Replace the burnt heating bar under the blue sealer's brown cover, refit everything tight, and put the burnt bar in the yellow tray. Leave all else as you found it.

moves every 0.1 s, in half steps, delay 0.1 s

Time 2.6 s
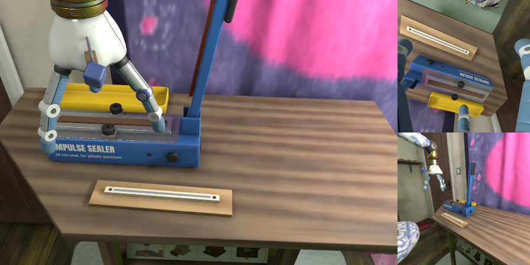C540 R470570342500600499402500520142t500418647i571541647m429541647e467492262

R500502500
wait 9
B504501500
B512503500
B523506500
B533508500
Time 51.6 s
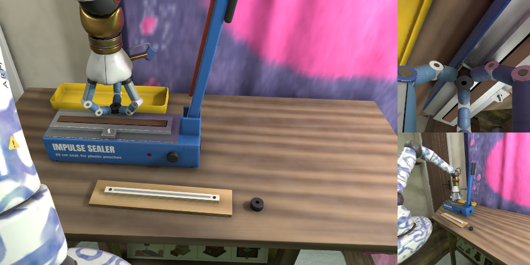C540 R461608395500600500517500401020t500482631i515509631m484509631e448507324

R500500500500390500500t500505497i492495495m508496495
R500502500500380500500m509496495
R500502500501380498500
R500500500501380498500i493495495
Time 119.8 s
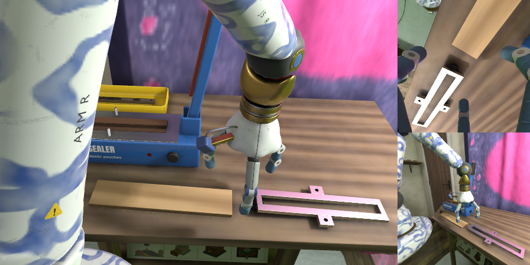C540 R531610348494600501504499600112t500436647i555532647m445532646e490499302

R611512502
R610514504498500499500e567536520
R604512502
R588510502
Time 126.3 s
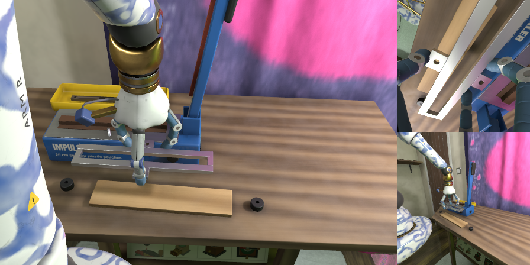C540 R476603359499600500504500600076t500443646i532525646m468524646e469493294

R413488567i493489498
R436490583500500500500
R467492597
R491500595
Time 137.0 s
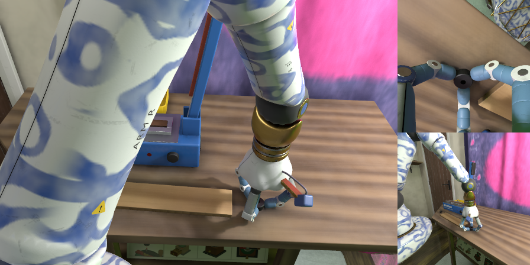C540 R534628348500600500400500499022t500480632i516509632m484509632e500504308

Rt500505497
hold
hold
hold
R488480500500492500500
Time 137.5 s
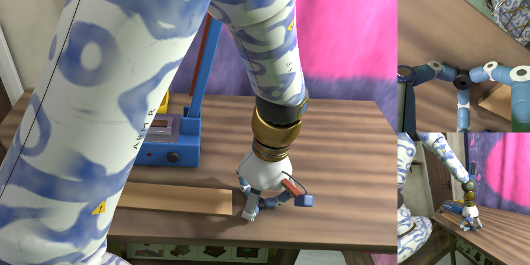C540 R534629348500600500400500499020t500481631i515509631m484509631e500504308

R472458500500482500500
R438454498501464498500
R409468499500448500500
R391474502498438499500
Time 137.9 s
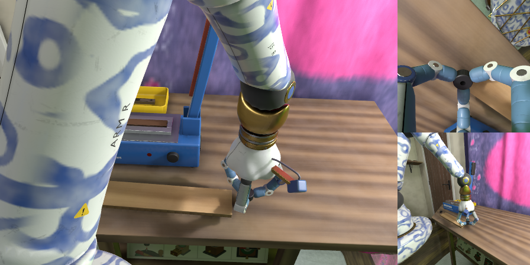C540 R523620348500600501403501475020t500481631i515509631m484509631e491499302

R390476504497436501500
R389476505499434502500
R389476510499434502500
R390476515499434502500
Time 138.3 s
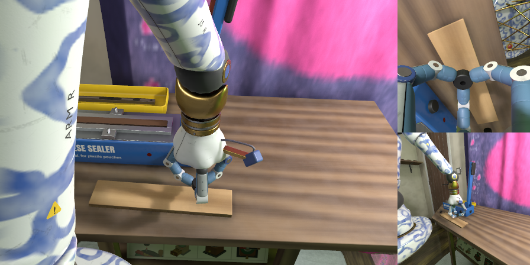C540 R503615348501600500421501439020t500481631i515509631m484509631e482495297

R392478521499434502500
R395478527499434502500
R396476533499434502500
R401474548499434502500
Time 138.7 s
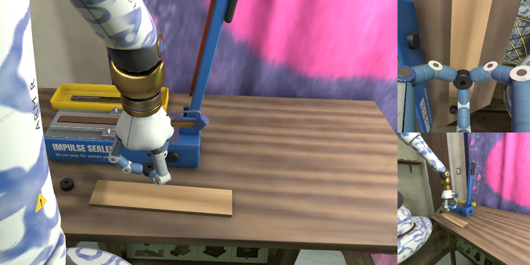C540 R479609354501600500463500407020t500481631i515509631m484509631e472493293

R407474561499434502500
R426476579499432502500e523514547
R447478587499434502500e552522562
R469482582501446503500e570528561
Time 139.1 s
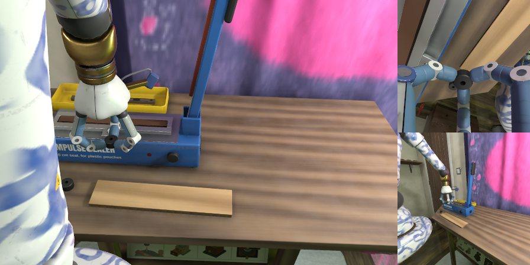C540 R463604368501600499510499400020t500481631i515509631m484509631e476496303

R484486565501462503500e568530550
R494492536502480501500e543520526
R497498512502492501500
hold
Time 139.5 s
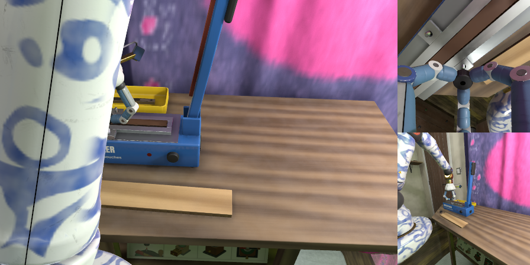C540 R461601377500600500528500404020t500481631i515509631m484509631e486500310

hold
R500516500e510504503
R501528498e519510511
R501528498e521512512
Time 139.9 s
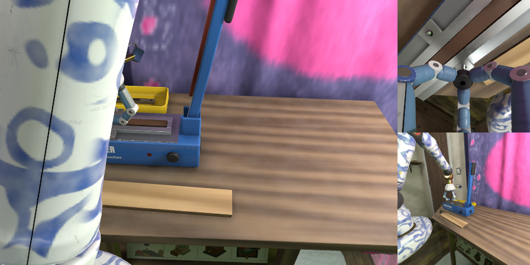C540 R461604377500600500528500404020t500481631i515509631m484509631e488502311

R500520500e516508508
R498516499e513508506
R500516500e513506506
hold
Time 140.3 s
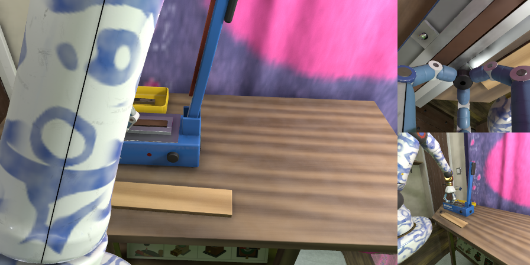C540 R461607377500600500528500404020t500481631i515508631m484509631e492504314

R500506500
hold
hold
R500504500
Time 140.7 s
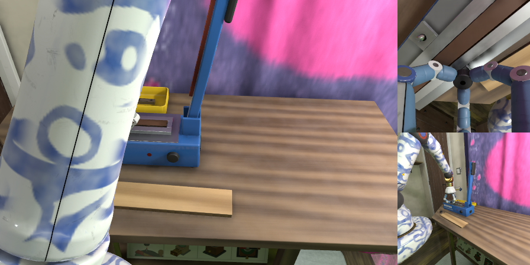C540 R461608377500600500528500404020t500481631i515508631m485508631e492504314

R500508500500506500500e511506502
R500508500500530500500e509504501
R500508500500558500500i492495495m508497496
R498506499500590500500
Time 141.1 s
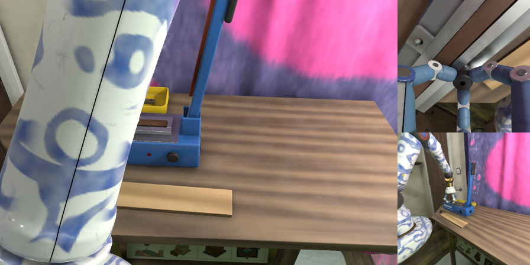C540 R461608377500600500508500400020t500481631i515508631m485509630e492504314

R498506499502612501500
R500506500502622501500
R500506500500624500500
R500506500500622500500
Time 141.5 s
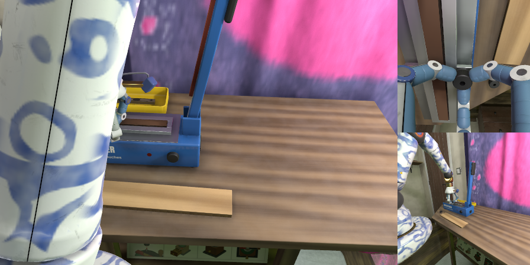C540 R460608377500600500432500426020t500481631i515508631m485509631e485501313

R500506500502624501500
R500506500502626501500
R500506500500624500500
R500506500499622502500
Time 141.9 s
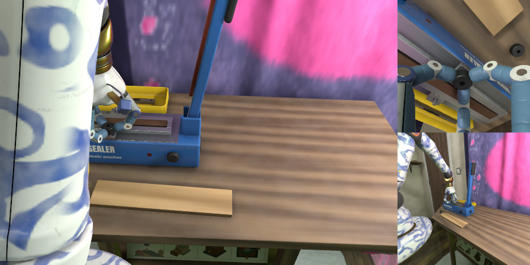C540 R460608377500600500400500505020t500481631i515508631m485509631e479500312

R500506500501624503500
R500506500502626501500
R500506500500626500500
R500504500499624502500
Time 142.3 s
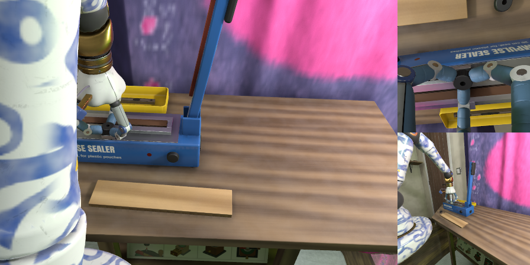C540 R460608377500600500440500580020t500481631i515508631m485509631e474499312

R500504500501622503500
R500504500502622501500
R500504500500624500500
R500506500500624500500
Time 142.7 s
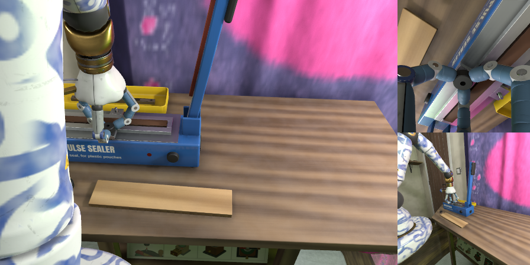C540 R461608377500600500523500597020t500481631i515508631m485509631e470499312

R500506500502626501500
R498504499502626501500
R498504499501624503500
R500504500501622503500
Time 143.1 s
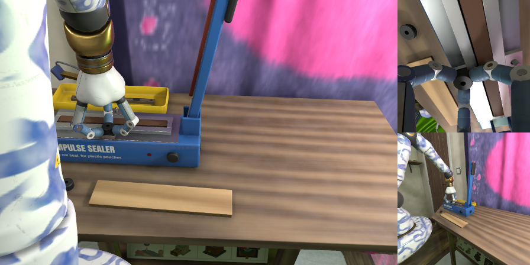C540 R461608377500600500590500544020t500481631i515508631m485509631e467498311

R500504500502622501500
R498506499500624500500
R498506499499626502500
R500506500501626503500t500504499i491496495m507495496
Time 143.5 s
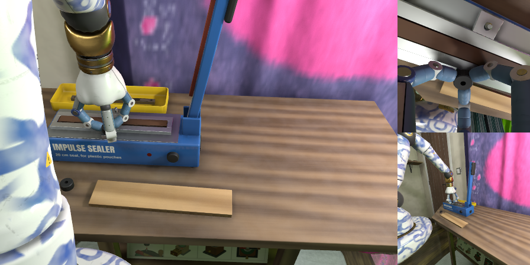C540 R461608377500600500591500460020t500481631i515508631m485509631e464498311

R500504500502624501500
R498504499500624500500
R498506499500620500500
R498506499499596502500e469502497
